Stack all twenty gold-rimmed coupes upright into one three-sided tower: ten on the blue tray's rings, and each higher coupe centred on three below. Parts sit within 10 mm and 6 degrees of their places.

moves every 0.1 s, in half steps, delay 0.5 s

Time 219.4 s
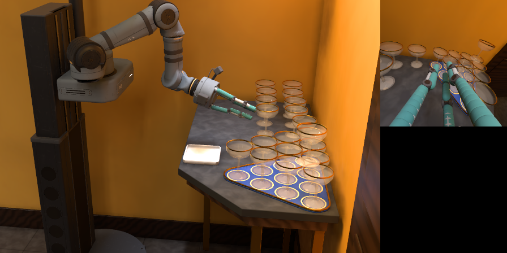C524 R552659641590527467505417445025e477582663

R507540589500494503500
R511534576500494500500
R511526562
R510518544501496501500
R508512528
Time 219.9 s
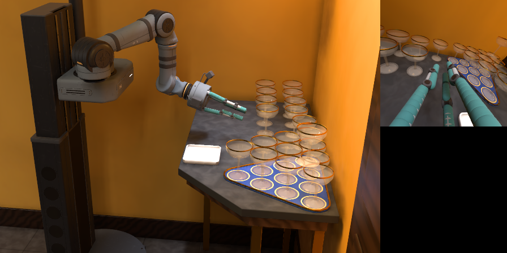C524 R548671666592527472508417445025e473595681

R504506513
hold
R500500500
hold
R501502499
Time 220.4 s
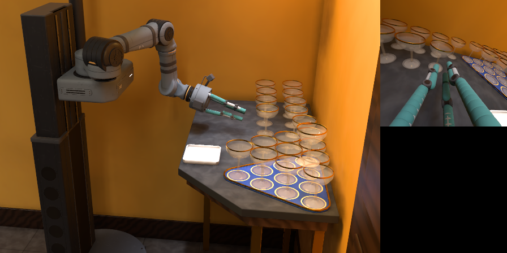C524 R551679684593527475510417446025e473602689

R514508497
R531516494
R551526492
R562534489
R564532487
R558528487
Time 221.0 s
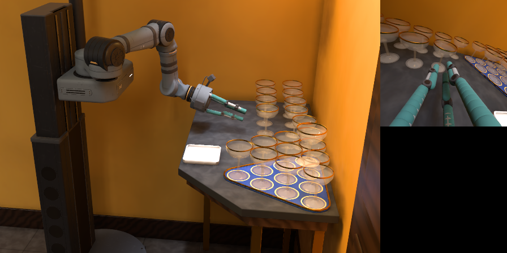C524 R553680684593528475510417445025e474603689

R548520489
R538516490
R528508494
R518504496
R508502497
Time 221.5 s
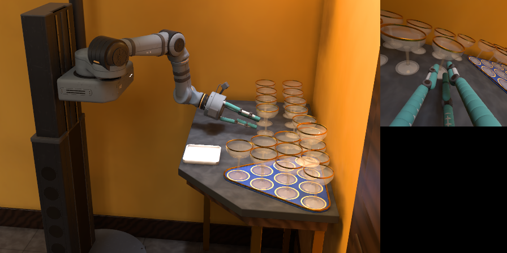C524 R568687681593527475510417446025e484612684

hold
hold
hold
R501500501500500500485
hold
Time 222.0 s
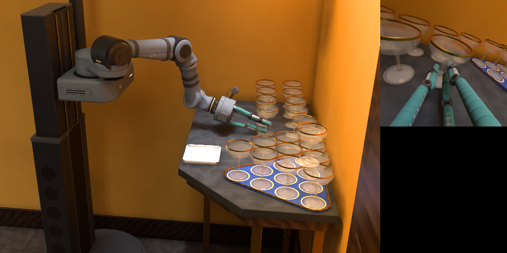C524 R575690680593528476510417446025e489615682

hold
hold
hold
hold
R499492499500500500494
R500478497
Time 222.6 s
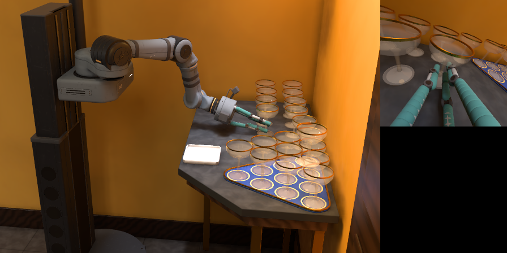C524 R575690680593528476510417446016e489615682

R501460484
R501444465
R504434442500502500500
R509432424500504500500
R511434415499504499500
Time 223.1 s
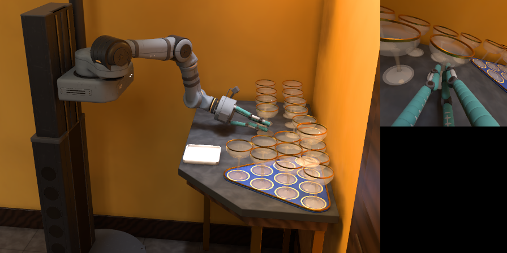C524 R575688679593528476511417445015e489613681

R513436411500504497500
R514440409501504499500
R514442407500506500500
R514446407
R517450404500504500500
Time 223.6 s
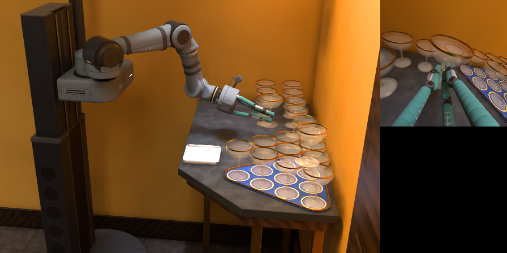C524 R577671663593528474510417446015e488597669

R517460401500504500500
R517468398501506499500
R517478395
R517486395499504499500
R516494394499504499500
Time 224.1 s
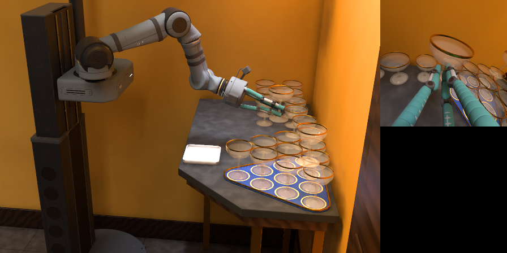C524 R581656638592528471508417445015e488583650

R516500397500504500500
R514504407500504500500
R513504419500504500500
R509502441
R506500460500502500500
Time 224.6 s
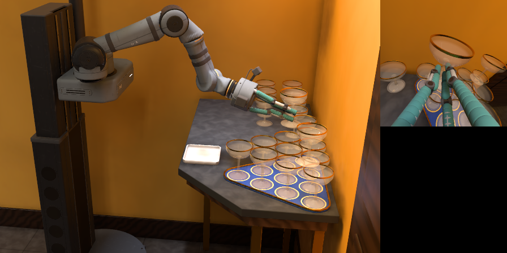C524 R585651610590527467505417445015e488581632

R503500477
R501500490
hold
hold
hold
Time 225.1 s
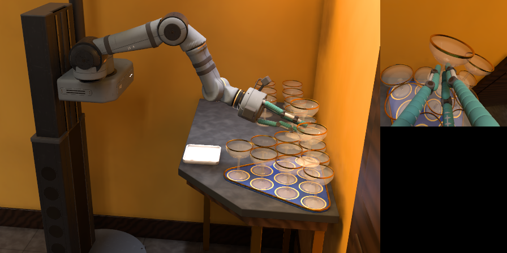C524 R588652590589528465504417445015e488583620

R507506499
R514514497
R516524496
R510530499
R504528499
R500524500
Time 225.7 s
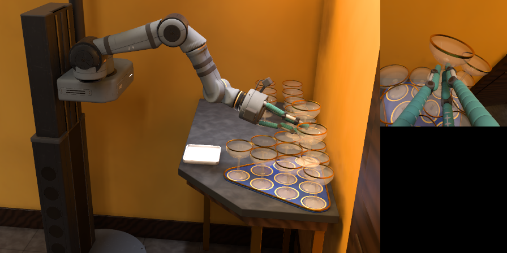C524 R589652588589528464504417445015e489584619

R500516500
R500512500
hold
hold
R500502500500500500510
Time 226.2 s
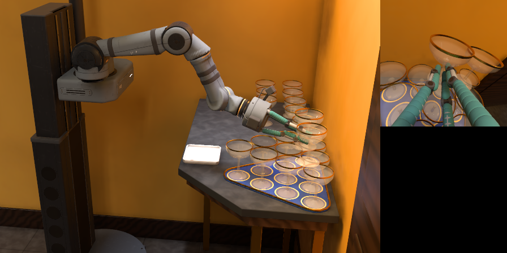C524 R591660588589528464504417445015e492591618

hold
hold
hold
hold
hold
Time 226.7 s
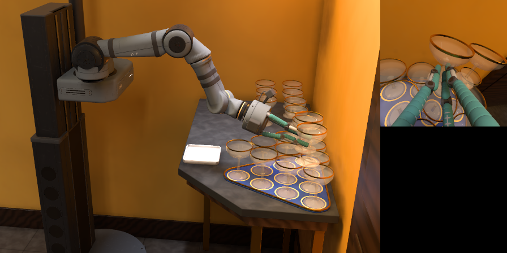C524 R592661588589527464503417445017e492592618

R484498507
R465492516
R442486524
R428482535
R429480557500498500500
R438482576500494500500
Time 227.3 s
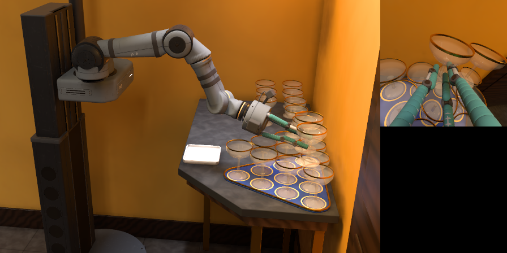C524 R590661588589527464503417445025e492592619

R452486593500492500500
R463492602500492500500
R470500606500490500500
R473506606500490500500
R476514606500490500500
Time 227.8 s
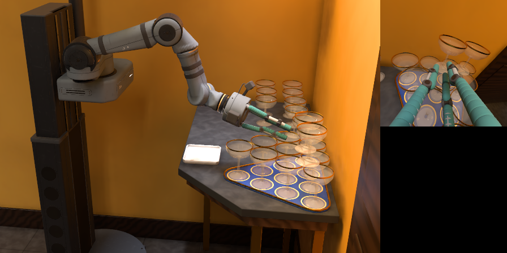C524 R573656601590527466505417445025e482583626

R479522609500488500500e501514569
R482528606500488500500
R482532606500490500500
R480534605500490500500
R480532605500488500500
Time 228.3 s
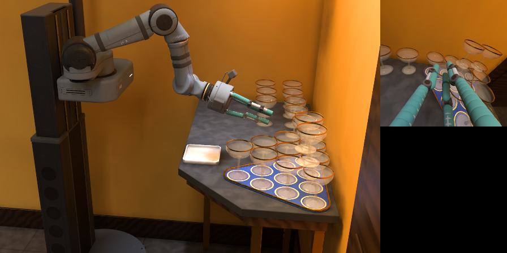C524 R564657632593527476510417445025e478581643

R480532602500488500500
R482532603500488500500
R482534603500488500500e494532568
R483534602500488500500e496532566
R487532603500488500500e490534561
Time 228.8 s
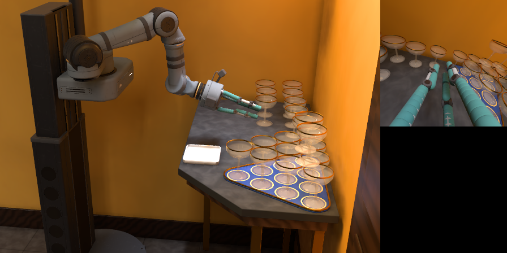C524 R559665658595527484515417447025e477588662

R490530598499490501500e496528561
R491524585499492501500e499522555
R497520571501492501500
R497516551501494501500
R499508533500496500500
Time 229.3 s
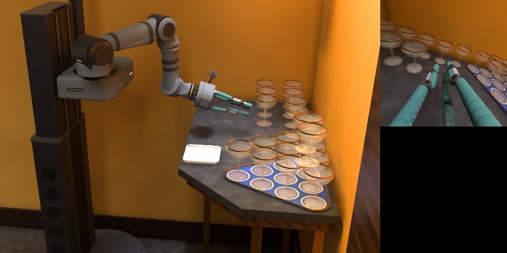C524 R555674686596527495520417449025e474597680

R499504516
R500502506
hold
hold
R516506501
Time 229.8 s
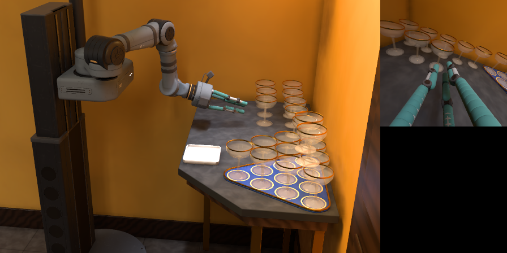C524 R553679703596527500524417450025e473602690

R534516503
R552528504
R564534504
R565532503
R558528501
R548522500
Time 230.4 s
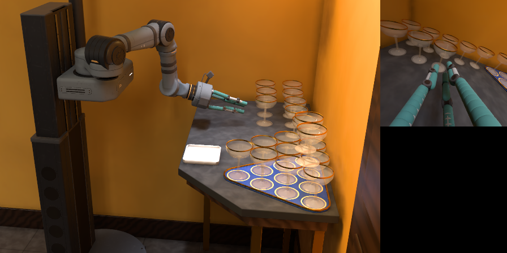C524 R556680704596527501524417450025e475604689

R540516500
R530508501
R520506500
R510500501
R503500500
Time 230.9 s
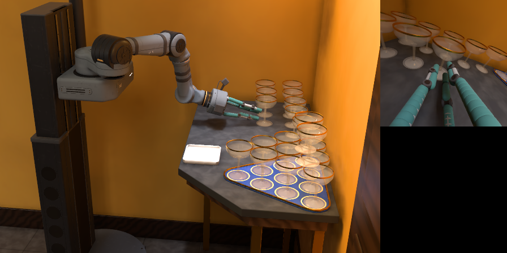C524 R573688705596527500524417450025e486614687

hold
hold
R500500500500500500485
hold
hold
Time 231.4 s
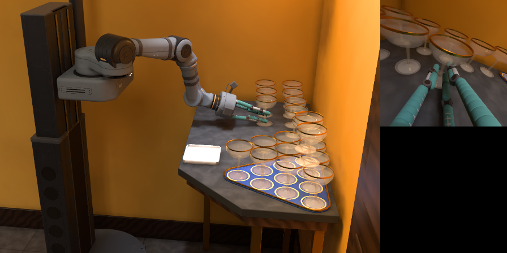C524 R578690705596527501524417450025e489616686

hold
hold
hold
R500498500500500500495
R499486499500500500504
R500470492
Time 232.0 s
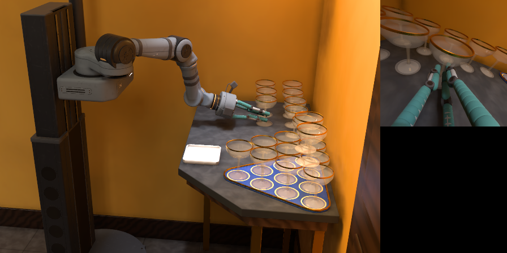C524 R578690705596527501524417450016e489616686

R500454469500502500500
R499444442500504500500
R497442421501506499500
R499446408501508499500
R500450401500510500500
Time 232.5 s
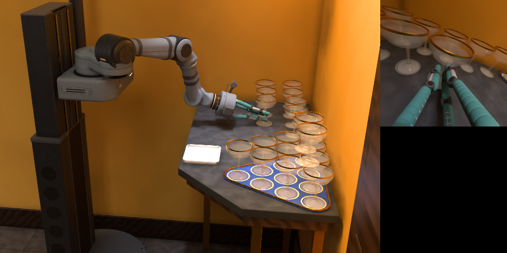C524 R577688705596527501524417450015e489613686

R501452400500508500500
R504454400499508499500
R507456400499510499500e506458443
R511458398500510500500
R514460398500508500500
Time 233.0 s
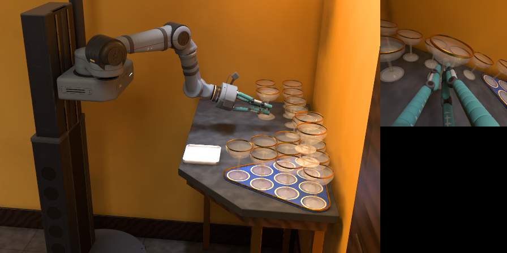C524 R577674686596528496522417449015e487598673

R517460398500508500500
R520462398501508499500
R526468398500510500500
R528472398500508500500
R531478398500508500500
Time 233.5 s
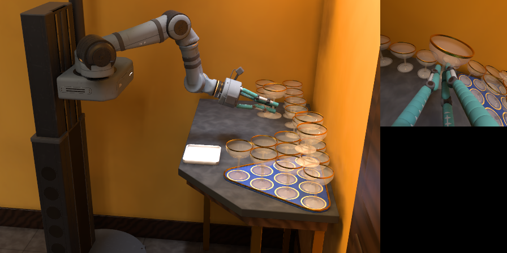C524 R579662658595528489518417447015e488586655

R528486401499508499500
R526492415500508497500
R521496431501506499500
R514500452500504500500
R509500469
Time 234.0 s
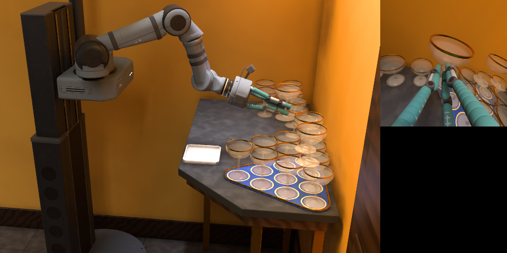C524 R585653631594528482514417446015e489580638

R504498484500502500500
hold
hold
hold
R507506499
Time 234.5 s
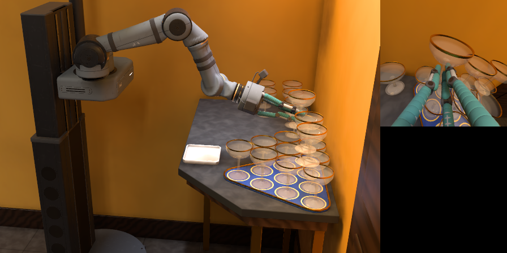C524 R591652611593527477511417446015e491582628

R516514499
R516524499
R510532499
R504528499
R500524500
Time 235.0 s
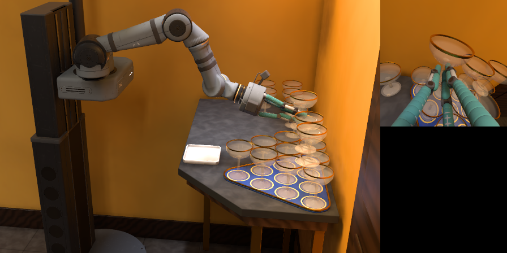C524 R592652610593528476511417445015e492582628

R499516501
R500512500
hold
hold
R500502500500500500510
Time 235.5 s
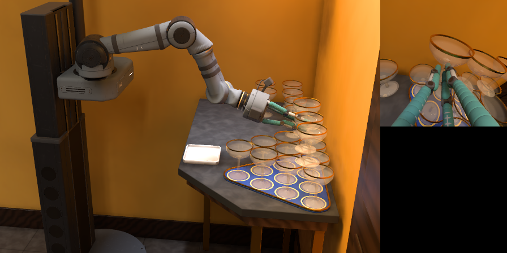C524 R595659610593528476511417445015e495589628

hold
hold
hold
hold
hold
